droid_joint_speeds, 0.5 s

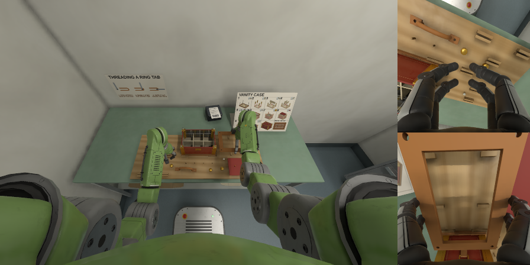R joints 7 22 8 65 142 116 -46, 564 -258 85, 0 0 -100, -100 0 0, 126, tips 19 -85 140, 18 86 139, -18 85 139, -18 -85 139. L joints -2 -21 41 86 132 129 65, 434 190 130, 6 2 -100, -34 94 0, 19, tips 18 17 146, 18 -18 147, -18 -18 147, -18 17 146. Torso joints 846. Base. Head 0 56. Camera 106 -1 880, 56 0 -83, 0 -100 0

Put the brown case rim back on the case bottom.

[-0.18, -0.10, 0.27, 0.17, -0.34, 0.54, -0.16, 0.00, 0.000, 0.000, 0.000, 0.000, 0.005, 0.001, 0.000, 0.005, 0.001, 0.000, -0.004, 0.000, 0.00, 0.00, 0.00, 0.00, 0.00, 0.00, 0.00, 0.85, 0.000, 0.000, 0.000, 0.000, 0.000, 0.000, 0.000, 0.000, 0.000, 0.000, 0.000, 0.000, 0.000, 0.000, 0.000, 0.000, 0.00, 0.00]
